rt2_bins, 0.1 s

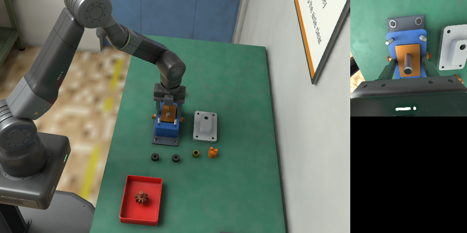R 498 294 74, 0 0 -100, 100 5 0, 65. Base. Camera 591 -696 1175, -4 66 -75, 99 14 6

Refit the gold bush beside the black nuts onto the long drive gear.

0 128 128 130 128 128 128 103 128 128 128
